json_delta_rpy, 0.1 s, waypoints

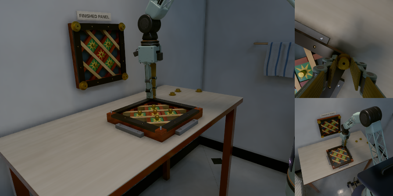R 769 84 70, 0 0 -100, 33 -94 0, 36. Base. Camera 92 876 359, 64 -71 -29, -75 -66 -3

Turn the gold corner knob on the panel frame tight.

{"arm": {"position": {"x": -0.1, "y": 0.0, "z": 0.1}, "rotation": {"roll": 0.0, "pitch": 0.0, "yaw": 12.5}, "grip": 0.21}, "base": {"forward": -0.4, "left": 0.0, "turn_left": 0.0}}
